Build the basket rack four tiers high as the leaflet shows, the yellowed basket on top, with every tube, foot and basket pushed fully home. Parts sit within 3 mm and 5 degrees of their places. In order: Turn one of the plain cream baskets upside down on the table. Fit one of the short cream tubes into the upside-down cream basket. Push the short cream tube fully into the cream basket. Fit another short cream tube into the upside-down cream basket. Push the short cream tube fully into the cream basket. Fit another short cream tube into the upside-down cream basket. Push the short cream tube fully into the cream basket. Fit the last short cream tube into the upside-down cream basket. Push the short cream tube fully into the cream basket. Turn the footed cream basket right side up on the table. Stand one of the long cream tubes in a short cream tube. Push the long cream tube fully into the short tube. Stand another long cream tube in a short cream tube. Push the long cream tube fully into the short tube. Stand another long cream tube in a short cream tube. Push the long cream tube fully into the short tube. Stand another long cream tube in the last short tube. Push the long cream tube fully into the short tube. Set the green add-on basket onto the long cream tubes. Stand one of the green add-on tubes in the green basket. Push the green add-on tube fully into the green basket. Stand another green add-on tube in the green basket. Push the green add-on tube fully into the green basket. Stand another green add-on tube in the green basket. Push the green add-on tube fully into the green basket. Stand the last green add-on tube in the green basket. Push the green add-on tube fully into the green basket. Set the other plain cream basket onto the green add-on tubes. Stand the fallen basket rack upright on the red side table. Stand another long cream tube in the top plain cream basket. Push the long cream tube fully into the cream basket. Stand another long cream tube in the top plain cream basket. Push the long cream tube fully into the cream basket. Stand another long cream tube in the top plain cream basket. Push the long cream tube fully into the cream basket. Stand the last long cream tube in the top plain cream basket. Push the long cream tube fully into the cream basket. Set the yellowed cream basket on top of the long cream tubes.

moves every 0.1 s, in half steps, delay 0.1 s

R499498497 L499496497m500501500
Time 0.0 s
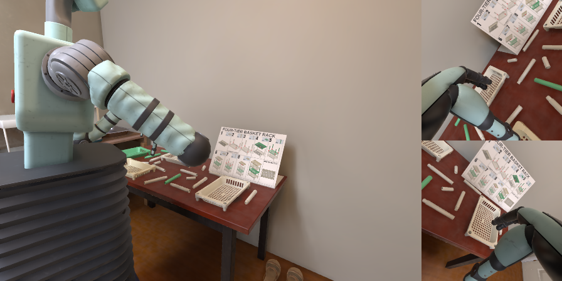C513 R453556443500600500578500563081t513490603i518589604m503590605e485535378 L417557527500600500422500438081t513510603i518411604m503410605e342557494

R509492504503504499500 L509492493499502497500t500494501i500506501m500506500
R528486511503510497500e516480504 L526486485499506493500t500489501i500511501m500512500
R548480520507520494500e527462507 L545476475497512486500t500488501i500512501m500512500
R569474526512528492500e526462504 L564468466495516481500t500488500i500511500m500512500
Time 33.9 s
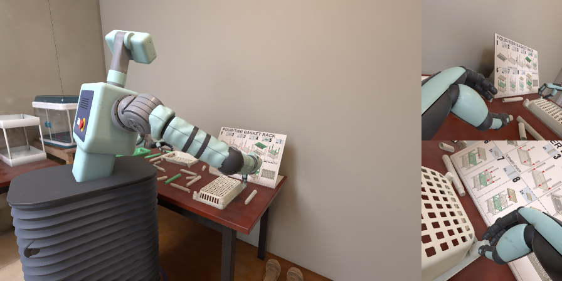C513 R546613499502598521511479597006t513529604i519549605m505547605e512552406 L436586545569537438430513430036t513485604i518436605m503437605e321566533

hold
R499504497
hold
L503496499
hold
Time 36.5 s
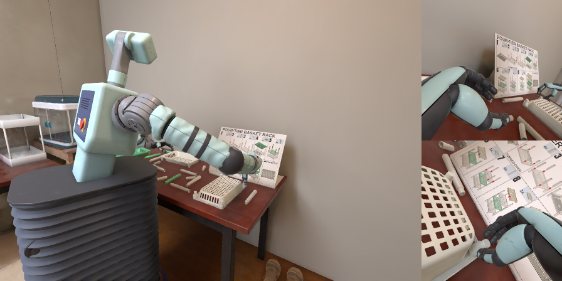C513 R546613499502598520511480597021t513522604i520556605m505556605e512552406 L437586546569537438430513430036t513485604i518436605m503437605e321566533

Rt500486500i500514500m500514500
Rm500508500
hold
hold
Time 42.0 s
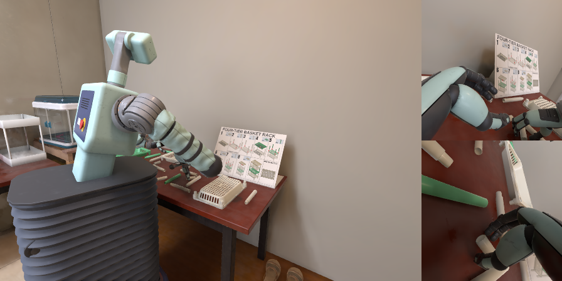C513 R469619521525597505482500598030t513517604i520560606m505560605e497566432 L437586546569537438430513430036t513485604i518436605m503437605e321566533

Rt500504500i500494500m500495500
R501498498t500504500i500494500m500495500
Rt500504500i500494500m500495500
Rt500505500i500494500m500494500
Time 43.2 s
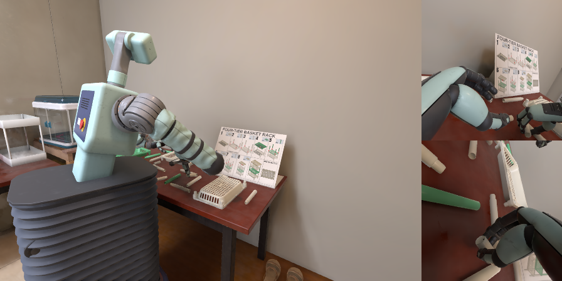C513 R469613521525597505482499598012t513524604i520549605m506550605e500564432 L437586546569537438430513430036t513485604i518436605m503437605e321566533

R500476500
R498490499
hold
hold
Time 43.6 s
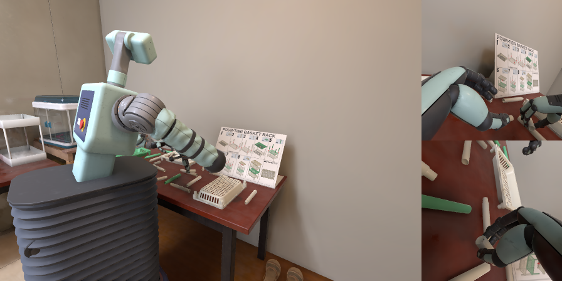C513 R469608521525597505482500598013t513524604i520549605m506550605e501562433 L437586546569537438430513430036t513485604i518436605m503437605e321566533

R502494501502504505500
R503492503504510512500
R506492507505518519500
R506490511507522525500
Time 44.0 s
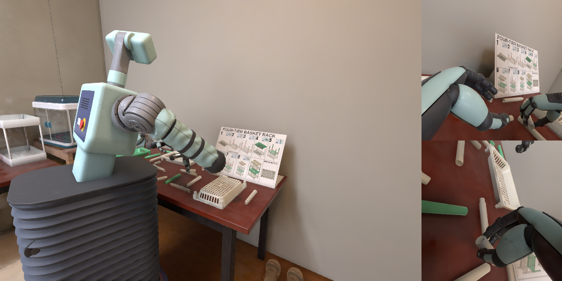C513 R469607522519598505488497599013t513524604i520549605m506550605e501563433 L437586546569537438430513430036t513485604i518436605m503437605e321566533

R508486512511524526500
R511486511511524526500
R513488510508524527500t502510497
R513488510508524527500
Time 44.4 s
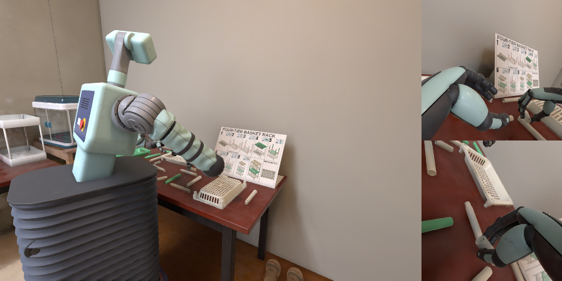C513 R470605525500600510508490599013t513524604i520549605m506550605e499565430 L437586546569537438430513430036t513485604i518436605m503437605e321566533

R516486509508524527500
R517488507510524528500
R519488506511524526500
R521488507509524525500
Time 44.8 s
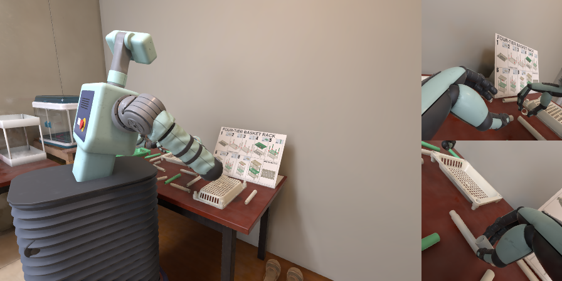C513 R474602528479596519531488594013t513524604i520549605m506550605e497569426 L437586546569537438430513430036t513485604i518436605m503437605e321566533

R524486505509524525500
R524486504508524527500
R527488503508524527500
R530490501509526525500
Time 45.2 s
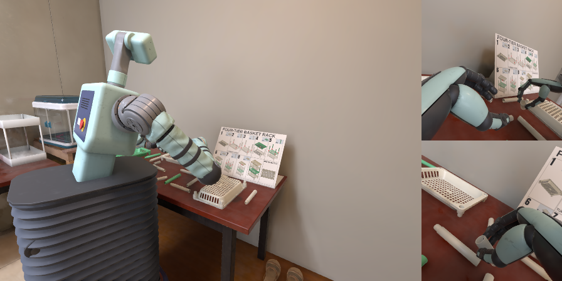C513 R478600530465590528547491588013t513524604i520549605m506550605e496571424 L437586546569537438430513430036t513485604i518436605m503437605e321566533

R530488500511526526500e495508485
R531490498511524526500e495508485
R534490497509524525500
R535490495509524525500
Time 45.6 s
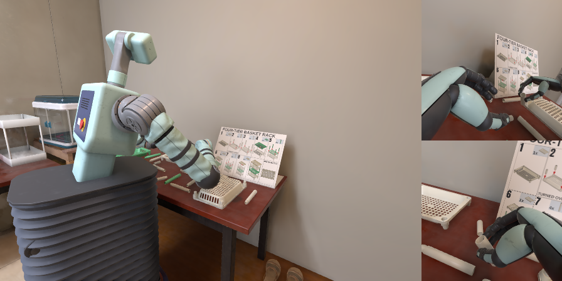C513 R485598531455579542565496576013t513524604i520549605m506550605e495573421 L437586546569537438430513430036t513485604i518436605m503437605e321566533

R537490494511524526500
R538492492509526525500
R541492491509526525500
R542494487512524524500
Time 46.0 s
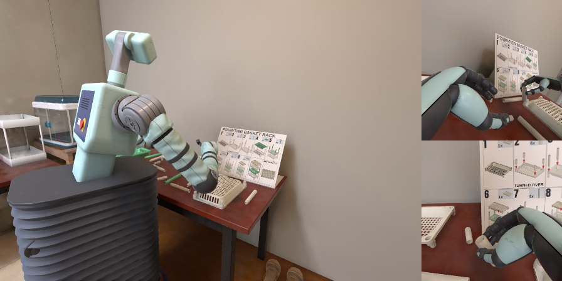C513 R494596530449566556578507563013t513524604i520549605m506550605e492575417 L437586546569537438430513430036t513485604i518436605m503437605e321566533

R543494485512526524500
R544496483511526526500
R544496482512526524500
R545496480512526524500
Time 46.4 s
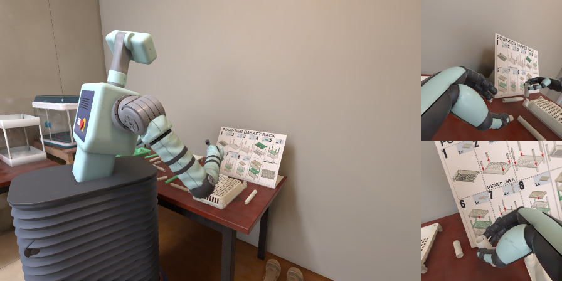C513 R504595528450550571586518548013t513524604i520549605m506550605e490578414 L437586546569537438430513430036t513485604i518436605m503437605e321566533

R547498476512526524500t501511497
R547500474512524524500t501510498m499496499
R544504473511524522500
R540508476509522519500
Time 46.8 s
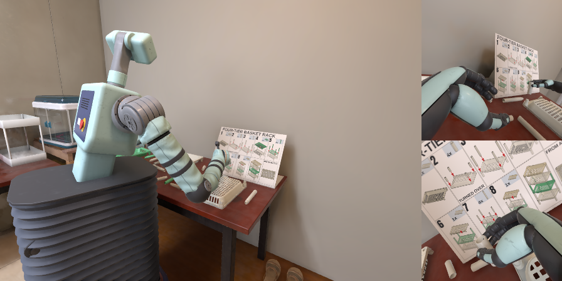C513 R515595523457535583589532533013t513524604i520550605m505550605e487580410 L437586546569537438430513430036t513485604i518436605m503437605e321566533

R530518480507516514500t502511497
R521524487505512509500
R512522492504508506500
R504514495t501510497
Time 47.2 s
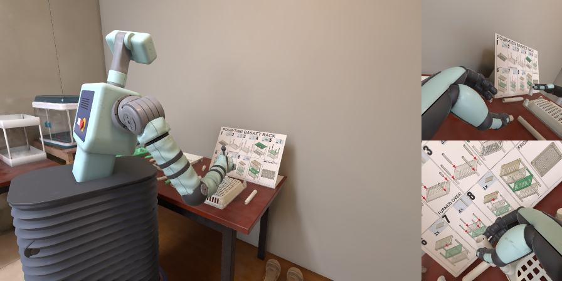C513 R521599520463526589589539525013t514524604i520550605m505550605e484582408 L437586546569537438430513430036t513485604i518436605m503437605e321566533

R499506497
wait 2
R501496498
R501498498
R500504500498498495500
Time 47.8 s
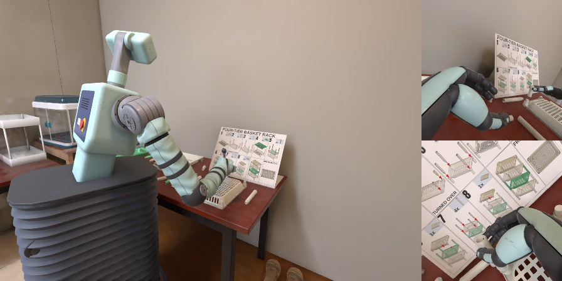C513 R521601520464526590589540524013t514524604i520550605m505550605e483582408 L437586546569537438430513430036t513485604i518436605m503437605e321566533

R500508500498496490500
R500510500499496493500
R498508499
R494504498
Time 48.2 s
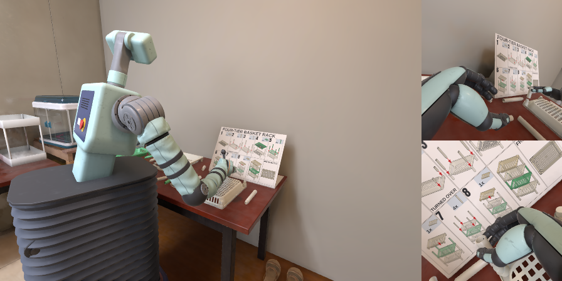C513 R521603520463529588590536526013t514524604i520550605m505550605e484582408 L437586546569537438430513430036t513485604i518436605m503437605e321566533

R493500497
R493498495
R493498495501500498500
R491496496505500487500
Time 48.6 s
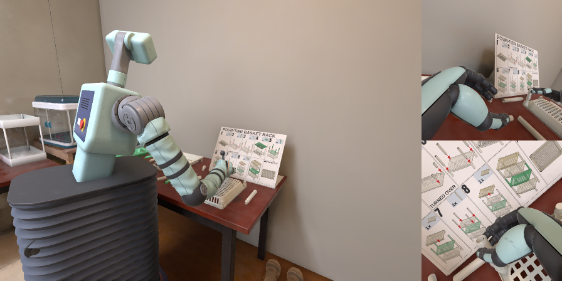C513 R520604520463529588590536526013t514524604i520550605m505550605e483582408 L437586546569537438430513430036t513485604i518436605m503437605e321566533

R486494497509500473500t500510497
R484494496509500469500
R485496494509500469500
R487500495510500472500
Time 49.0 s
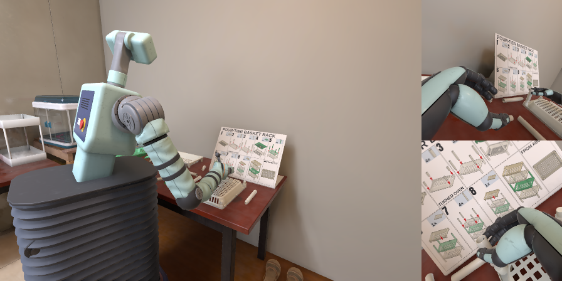C513 R518604519468530590594519527013t513525604i520550605m505550605e478585406 L437586546569537438430513430036t513485604i518436605m503437605e321566533

R491500496508500475500
R494500498505500483500
R496502498504500491500
hold
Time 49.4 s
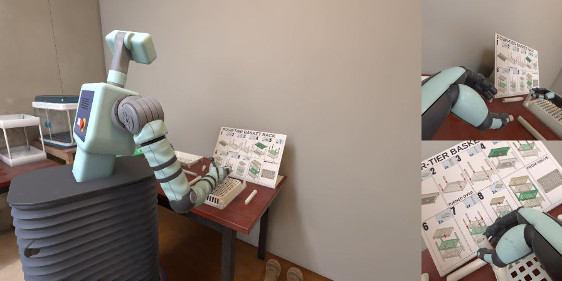C513 R516605519474531591596500528013t513525604i520550605m505550605e474587406 L437586546569537438430513430036t513485604i518436605m503437605e321566533

hold
hold
Lt504498501i500497500m500499500
Lt523487499i501484499m500489502
Lt540469489i502466493m500467500
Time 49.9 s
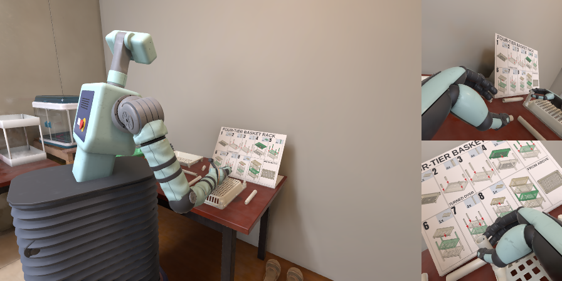C513 R516605519474530592596499528013t513525604i520550605m505550605e474587406 L437586546569537438430513430036t515484605i518434605m503436605e321566533

Lt540453474i504451479m500451491
Lt518446463i504461478m501450480
Lt495455467i502480485m501468481
Lt488473480i501492492
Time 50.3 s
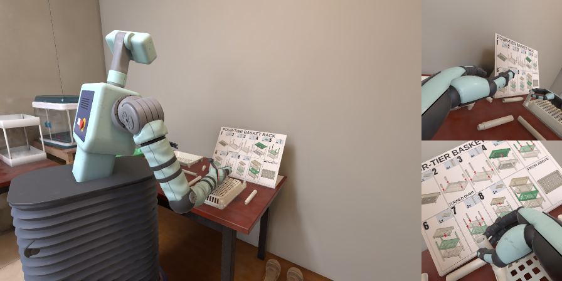C513 R516605519474530592596499528013t513525604i520550605m505550605e474587406 L437586546569537438430513430040t561440582i521388589m503387599e321566533

Lt492489491m500495494
Lt494496499
Rt500505499i500497499m500498499 L509498495504502500500
Rt500499500i500499500m500499500 L526502489511504500500t497499500m500499500
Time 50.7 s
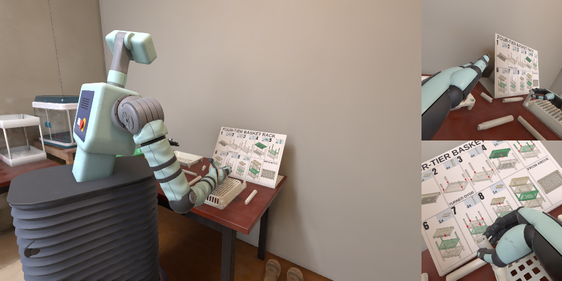C513 R516605519474530592596499528013t513525604i520550605m505550605e474587406 L437586546569537438430513430025t550414562i522380582m504372586e321566533

Ri500501500m500501500 L548510483519506501500
Rt500499500i500502500m500502500 L568514476527510503500
Rt500499500i500503500m500503500 L581516471533512503500e576530531
Rt500498500i500503500m500503500 L584516470535512504500e585548505
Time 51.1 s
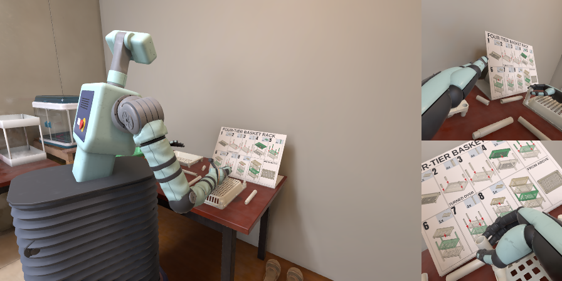C513 R516605519474531592596499528016t513522604i520551605m505551606e474587406 L447589542566546440426521436025t546413562i522380582m504371586e330568540

R501494487t500492500i500510500m500510500 L582518469533512503500e586552490
R507490468t500492500i500511500m500511500 L582518469534512501500e589546489
R511482448t500495500m500508500 L584516470536512502500e591536490
R512470429 L584516470535510504500
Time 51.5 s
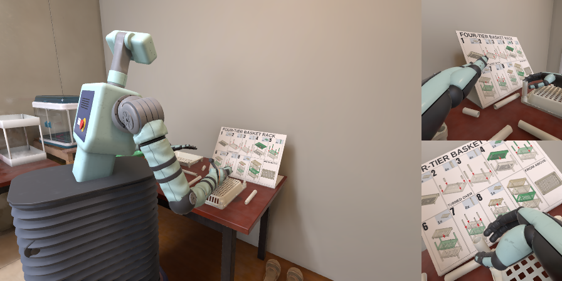C513 R517604515474531592596499528031t513517604i520560605m505560606e474587403 L466594536559561448420535451025t546413562i522380582m504371586e348578540

R510462418 L582518469533510503500
R509456415 L583518467533512503500
R507452416 L583518467536512502500
R506450418 L582520469536512502500
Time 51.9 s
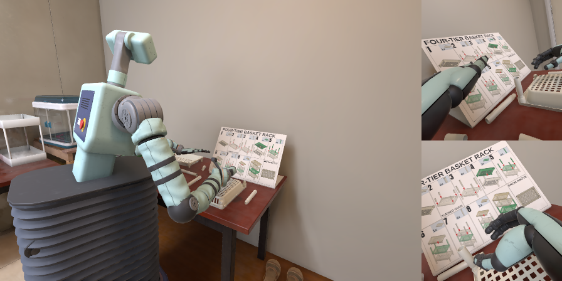C513 R520597498474531592596499527036t513515604i520564605m505564606e476583386 L484599530554574460416544468025t547413562i522380582m504371586e368582538

R504450417 L582518469533512503500
R504450417 L582518469533510503500
R505452420 L579520470534510501500
R506452422 L578520469534512501500
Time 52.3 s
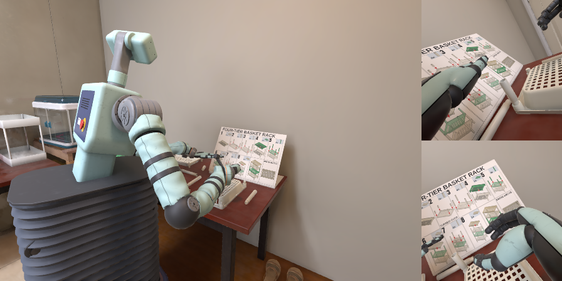C513 R521587480474531592596499527036t513515604i520564605m505564606e478573367 L503604524549584476413548488025t547413562i522380582m504371586e388582535

R503460436 L569524474530510501500
R500472457 L554528479523508501500
R501482477 L538526486517506501500
L521518491511502500500
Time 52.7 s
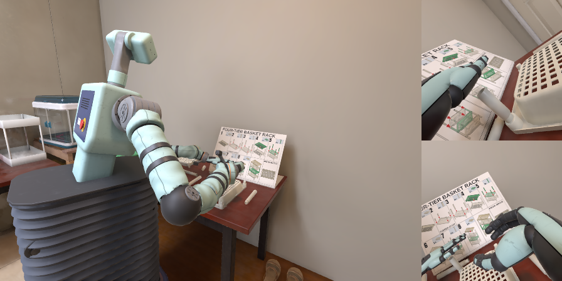C513 R522579466474531592596499528036t513515604i520564605m505564606e479560354 L518611519547588491412548506025t547413562i522380582m504371586e405577532

L508510497
R496496500 L501502498
hold
hold
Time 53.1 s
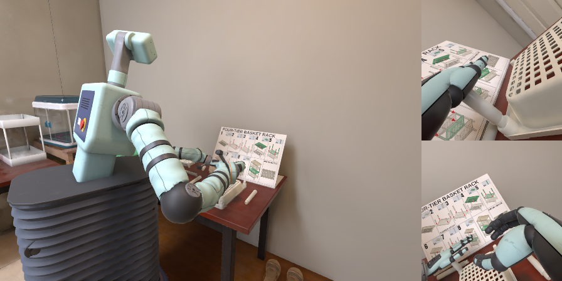C513 R523579465474530592596499528036t513515604i520564605m505564606e479558353 L522614518547588495412547509025t547413562i522380582m504371586e409575529

L498496499
hold
hold
R497496501 L496496500
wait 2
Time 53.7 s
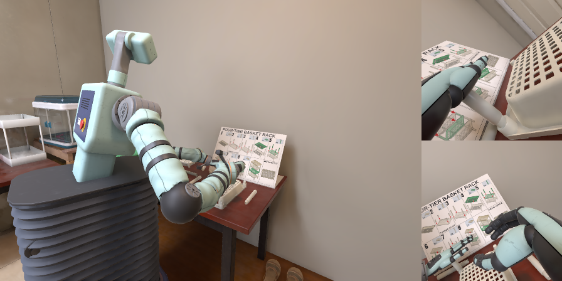C513 R523578465474530592596499528036t513515604i520564605m505564606e479558353 L522614518547588495412547509025t547413562i522380582m504371586e408576529

hold
L497500497502502501500
L498504495
L499506497
L498506499
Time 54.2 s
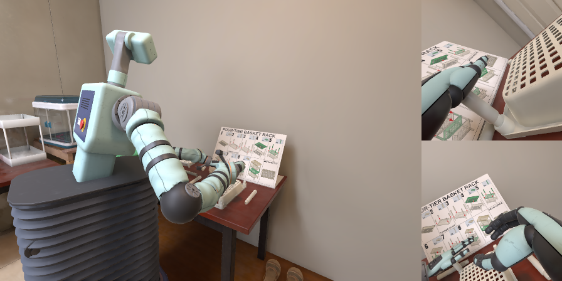C513 R523578465474530592596499528036t513515604i520564605m505564606e479558353 L522615517546589495412547510025t547413562i522380582m504371586e409576529

L500510500499500497500
L500512500
L497514501499500497500
R497498501 L497520501
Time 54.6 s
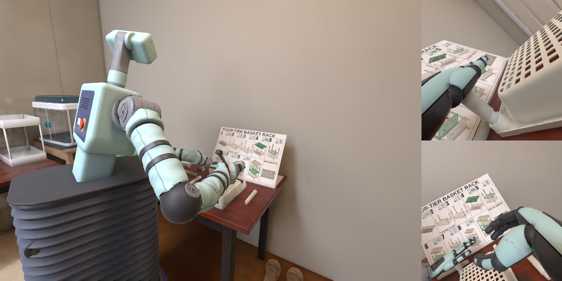C513 R523578465474530592596499528036t513515604i520564605m505564606e479558353 L522617517548588495413548510025t547413562i522380582m504371586e410575529

L497524503
L497528503
R501498503 L497532503
L499520502499500497500
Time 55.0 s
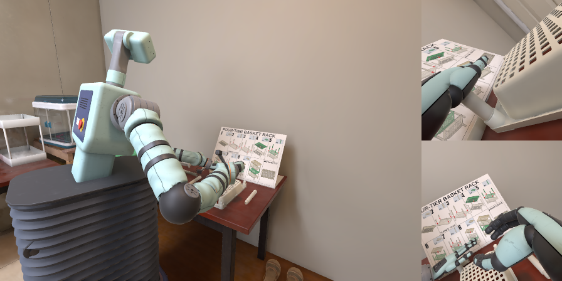C513 R522579465474530592596498528036t513515604i520564605m505564606e479558353 L522619518548588495413548510025t547413562i522380582m504371586e411574529

L496520500499500497500
hold
hold
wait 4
L497522501
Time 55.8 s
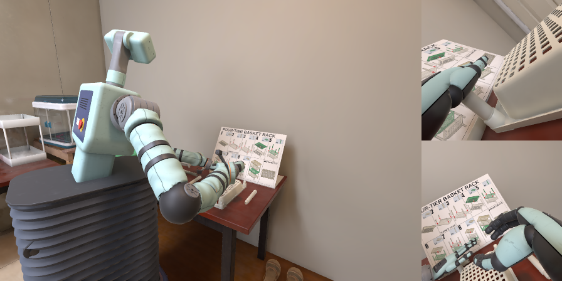C513 R522578465474530592596498528036t513515604i520564605m505564606e479558353 L522619518548587494413549510025t547413562i522380582m504371586e411574529

hold
L496524500
hold
L496526500
hold
hold
L496528500
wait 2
L496530500
hold
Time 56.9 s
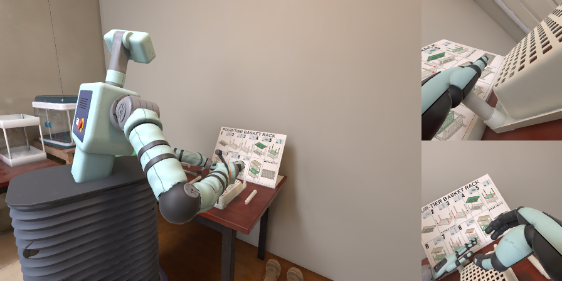C513 R522578465474530592596498528036t513515604i520564605m505564606e479558353 L523619518549587494413549510025t547413562i522380582m504371586e412573529

hold
L496532500
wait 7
L496508498
L496484498
